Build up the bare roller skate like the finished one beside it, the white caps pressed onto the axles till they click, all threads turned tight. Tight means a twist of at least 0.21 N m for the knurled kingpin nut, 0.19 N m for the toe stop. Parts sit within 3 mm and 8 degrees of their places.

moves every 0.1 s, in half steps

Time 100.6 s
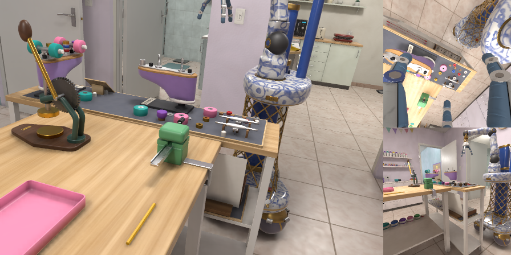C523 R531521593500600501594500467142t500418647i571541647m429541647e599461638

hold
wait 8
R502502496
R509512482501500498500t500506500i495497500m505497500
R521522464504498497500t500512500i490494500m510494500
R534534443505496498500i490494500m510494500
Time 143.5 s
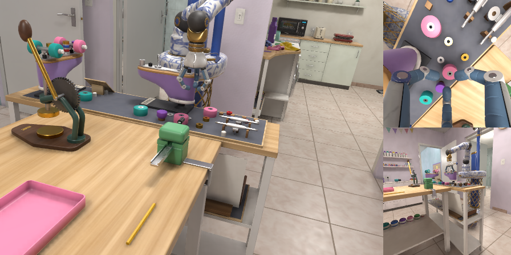C523 R510586530504600503477504403031t500476633i521511633m479511632e537495599

R490570520499552506500e530538500
R486564522498540504500
R485556519496530503500
R490542515496518503500
R495528509497508501500
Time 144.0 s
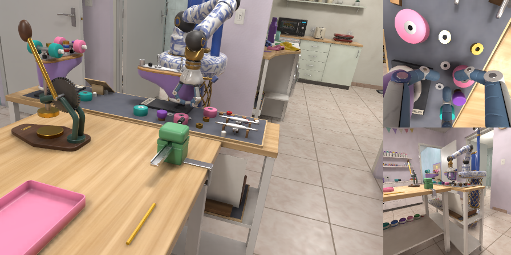C523 R507602535500600500445500416031t500476633i521511633m479511632e542502598

R498516504
R500508500500500500500
R500502500
hold
hold
hold
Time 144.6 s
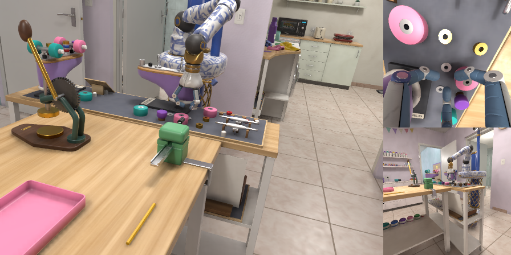C523 R507605535500600500444500417031t500476633i521511633m479511632e542503598

hold
R500520500
R501540503
R501546503
R501542503e503530490
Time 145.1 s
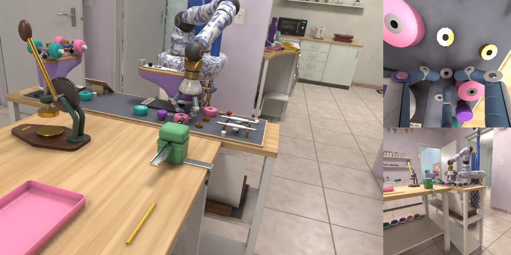C523 R507613536500600500444500417031t500476633i521511633m479511632e541507596

R501532503
R502520501
R500510500
R498506499
hold
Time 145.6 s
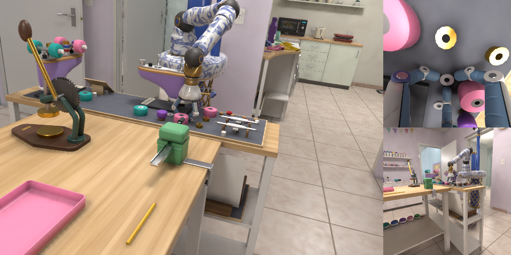C523 R507617536500600500444500417031t500476633i521511633m479511632e542511595

hold
R500500500
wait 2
Rt500505500i496498500m504498500
hold
Rt500505500i496498500m504498500
Rt500504500i496498500m504498500
Ri496498500m504498500
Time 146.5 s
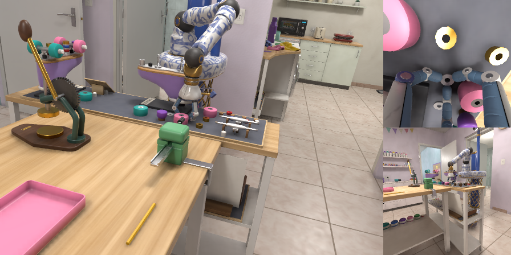C523 R507617536500600500444500417022t500481633i517509633m483509633e542511595

Rt500499500i499500500m501500500
Rt500500498i497498497m503498497
Rt500502497i495497496m504498496
Rt500503498m505497497
Ri495498498
